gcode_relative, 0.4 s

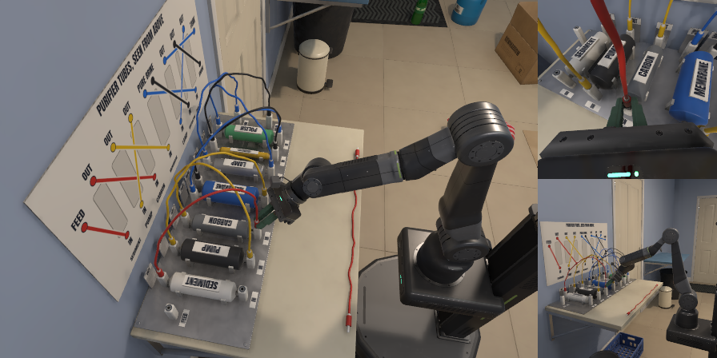R 637 74 88, 64 34 -68, 47 -88 0, 14. Base. Camera 517 608 999, 11 -60 -79, -99 -17 0

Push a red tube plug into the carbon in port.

G91 G1 X-1.3 Y-0.5 Z9.8 A0.3 B0.2 C0.0 S24.6
